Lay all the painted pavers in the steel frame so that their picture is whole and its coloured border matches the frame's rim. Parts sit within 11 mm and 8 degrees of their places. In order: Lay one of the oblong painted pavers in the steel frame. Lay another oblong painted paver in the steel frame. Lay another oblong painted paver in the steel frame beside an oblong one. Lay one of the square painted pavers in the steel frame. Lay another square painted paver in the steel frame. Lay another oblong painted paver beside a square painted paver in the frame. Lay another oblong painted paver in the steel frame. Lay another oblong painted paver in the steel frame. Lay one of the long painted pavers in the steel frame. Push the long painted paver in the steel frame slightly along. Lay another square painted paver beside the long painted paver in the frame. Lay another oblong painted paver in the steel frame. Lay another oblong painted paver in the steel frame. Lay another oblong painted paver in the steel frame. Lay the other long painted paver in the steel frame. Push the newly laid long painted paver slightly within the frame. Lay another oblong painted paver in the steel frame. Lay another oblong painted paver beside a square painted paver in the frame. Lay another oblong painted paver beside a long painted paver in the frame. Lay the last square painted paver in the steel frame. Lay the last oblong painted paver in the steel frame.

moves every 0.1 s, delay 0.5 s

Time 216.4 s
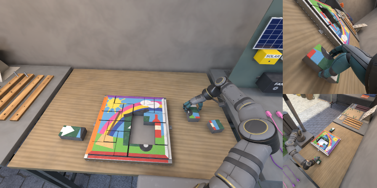C546 R573659371500600500400500504063t513502605i518577606m503577606e586596298

Rt500507500i500498500m500498500
Rt501520499i500490499m500493499
Rt502531496i499482498m500489499
R500498500t502532495i499480497m500488498
R498493499500499500500t502532494i499479497m500487498
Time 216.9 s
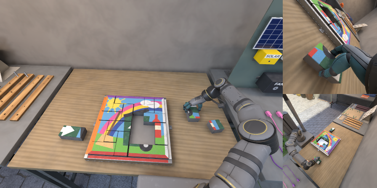C546 R573660371499600500400499504057t513502605i518572606m503573605e587597298

R495486498500497500500
R484475492500490500500
R470467484500482500500
R452461475500472500500e493475495
R439463467500464500500
R431472463500458500500
R427482461500455500500
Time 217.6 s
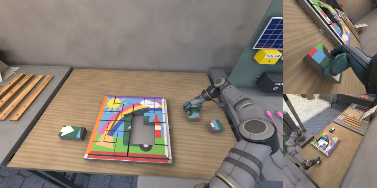C546 R573659370499600500400499503053t513506605i517571605m503571605e586596297

R426491460500455500500
R426495460499455500500
R426498460499455500500
R427498460499455500500e468500523
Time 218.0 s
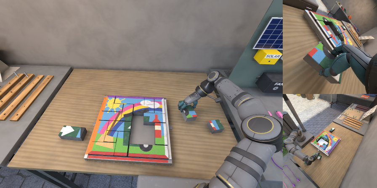C546 R560649364500600500403500476053t513506605i517571605m503571605e584589296

R428498461500456501500
R432498463500459501500
R444498469500466501500
R458498477500474500500
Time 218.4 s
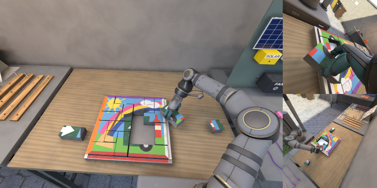C546 R539645353500600500423500437053t513506605i517571605m503571605e578584299

R476501486500485500500t501532493
R488504493
hold
hold
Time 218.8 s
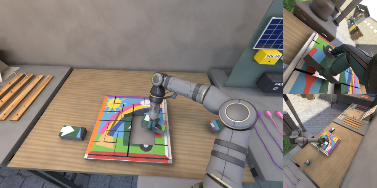C546 R511645339500600500469500405053t513506605i517571605m503571605e567584307

hold
hold
hold
hold
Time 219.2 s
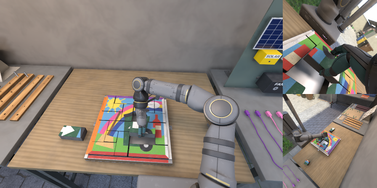C546 R500646333501600500492500400053t513506605i517571605m503571605e559585311

R501498500500499500500
hold
hold
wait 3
R501497499
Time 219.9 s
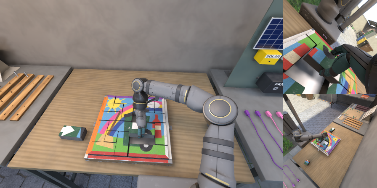C546 R500647333500600500493500400053t513506605i517571605m503571605e558585311

Rt500532494m501487497
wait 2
R502500499499500500500
R503503498
R503508498
R502511499
R501515500
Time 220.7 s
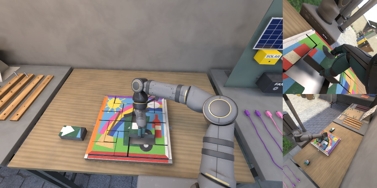C546 R500647333500600500493500400053t512506605i517571605m503571605e558585311

R501517500
R501519500t503532494
R501518499
R501514500
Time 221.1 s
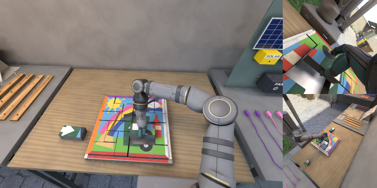C546 R500648332500600499493499400053t511506605i517570605m503571605e559585311

R500510499t502525497i500484498m500490498
Rt500509500i500495500m500497500
R501501500499500500500t499500500i500501500m500501500
R501497501498500500500t500499500i500502500m500502500
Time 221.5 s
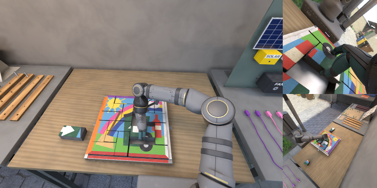C546 R501654332500600499493499400053t511506605i517570605m503571605e559588313

R501496501496500500500t500499500i500502500m500502500
R501493501491500501500t500498500i500502500m500502500
R501491501487500501500t500495500i500505500m500505500
R501490500485500501500i500506500m500506500
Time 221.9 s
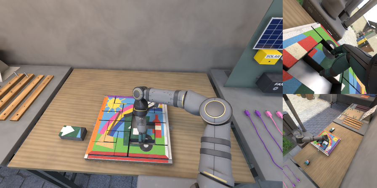C546 R501659332500600499493499400054t512505605i518571606m503571605e558590314

R500490497486500501500t501498500i500504500m500504500
R500493490490500500500
R499496484t501501500
R500498480498500500500
